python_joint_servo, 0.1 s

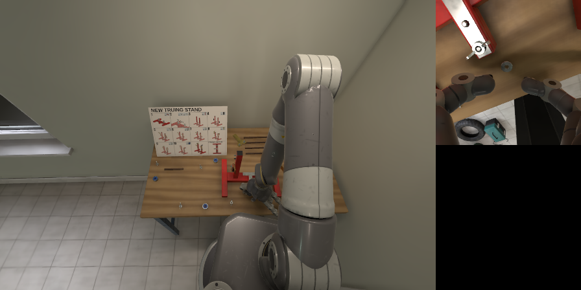R joints -9 52 2 140 12 -13 112, 343 55 48, 0 0 -100, -28 -96 0, 32, tips 0 -29 158, 30 122 159, 0 27 160, -30 124 157. Torso joints 975. Base. Camera 9 172 981, 54 12 -83, 22 -98 0
arm.servo_j([-0.157, 0.906, 0.033, 2.437, 0.201, -0.234, 1.953])
arm.gripper.move(0.032)
arm.move_thumb(0.000, -0.029, 0.158)
arm.move_index(0.030, 0.122, 0.159)
arm.move_middle(0.000, 0.027, 0.160)
arm.move_ring(-0.030, 0.124, 0.157)
torso.move(0.975)
base.move(0.000, 0.000, 0.000)

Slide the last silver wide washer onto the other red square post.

arm.servo_j([-0.155, 0.945, 0.036, 2.416, 0.207, -0.254, 1.955])
arm.gripper.move(0.025)
arm.move_thumb(0.000, -0.022, 0.158)
arm.move_index(0.030, 0.125, 0.157)
arm.move_middle(0.000, 0.023, 0.160)
